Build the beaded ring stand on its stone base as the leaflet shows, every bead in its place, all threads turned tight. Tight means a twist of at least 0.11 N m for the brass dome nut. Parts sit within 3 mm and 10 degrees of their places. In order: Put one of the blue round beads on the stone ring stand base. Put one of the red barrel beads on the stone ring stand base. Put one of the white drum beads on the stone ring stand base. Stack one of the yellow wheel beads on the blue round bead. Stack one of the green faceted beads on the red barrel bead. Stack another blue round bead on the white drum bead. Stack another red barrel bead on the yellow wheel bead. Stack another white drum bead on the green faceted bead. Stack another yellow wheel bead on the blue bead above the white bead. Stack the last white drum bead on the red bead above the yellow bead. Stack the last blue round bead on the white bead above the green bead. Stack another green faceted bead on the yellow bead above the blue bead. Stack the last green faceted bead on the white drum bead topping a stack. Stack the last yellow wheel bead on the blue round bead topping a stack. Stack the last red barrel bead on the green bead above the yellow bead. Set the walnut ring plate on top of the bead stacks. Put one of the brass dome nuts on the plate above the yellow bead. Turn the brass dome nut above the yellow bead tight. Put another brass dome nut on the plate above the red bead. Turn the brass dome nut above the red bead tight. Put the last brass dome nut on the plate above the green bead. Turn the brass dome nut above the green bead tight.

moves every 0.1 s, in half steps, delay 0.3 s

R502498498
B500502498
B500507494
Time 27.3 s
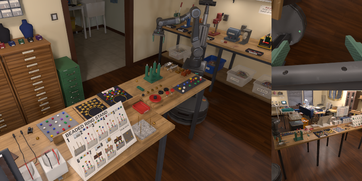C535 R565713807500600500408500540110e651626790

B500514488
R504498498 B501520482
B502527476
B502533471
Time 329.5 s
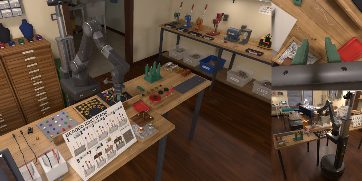C535 R464722538501600500501500600031e419609600

R372506478500482500500
R374508477500480500500
R376514471500480502500
R379520463500482502500
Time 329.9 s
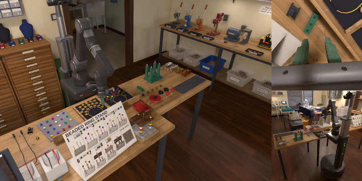C535 R432725533501600500485500599031e406605598

R384526455500482502500
R387530450500482502500
R387532446498482502500
R387532446498482502500
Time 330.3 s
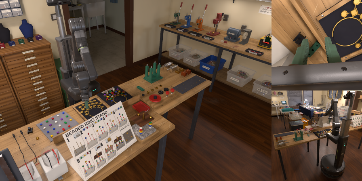C535 R408728526501600500472500596031e397606591

R389532446500482502500
R389532444500482502500
R389534444500482502500
R389534444498482502500
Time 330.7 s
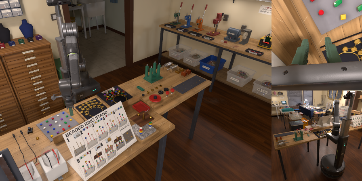C535 R383736514501600500459500591031e387612578

R389532444498482500500
R389532446500482500500
R391532446500480502500
R404536454498484502500
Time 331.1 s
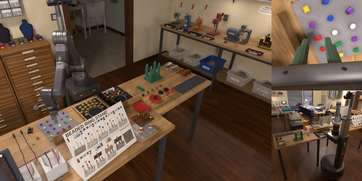C535 R359743502501600500446500584031e375622565

R429542466498488502500
R460534482
R485514494
R498500500
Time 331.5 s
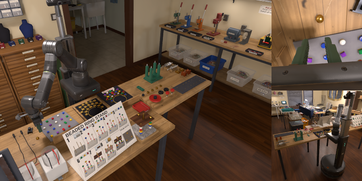C535 R334753490501600500435500576031e363634555

hold
hold
hold
hold
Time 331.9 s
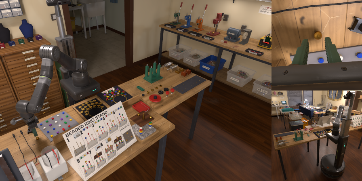C535 R333755489500600500435500576031e362636553

R502498504
hold
R502498502
hold
R502498502500498500500
R502500502
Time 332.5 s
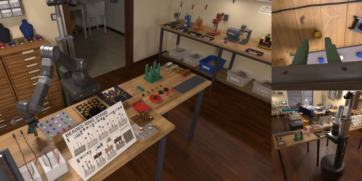C535 R333755489500600500435500576031e362636554

R502516504
R501532508
R501538508
R501538506
R502534504
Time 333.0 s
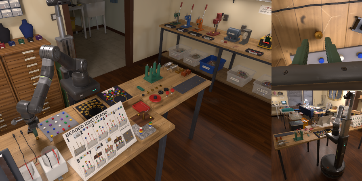C535 R333759489500600500434500575031e362638552

R500528504500500500482
R500516502
hold
hold
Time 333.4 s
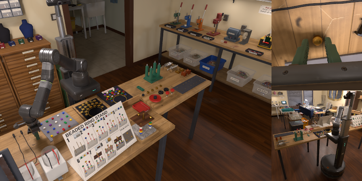C535 R333766490500600500434500575031e361643549

hold
hold
R500492502
R500466502498500500493
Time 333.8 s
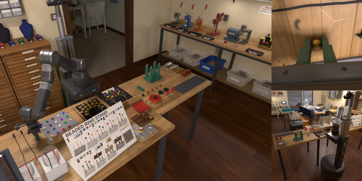C535 R333768490500600500434500575020e361643549

R506438503498496500504
R534420506500478500500
R566418507502458500500
R592426508500440500500
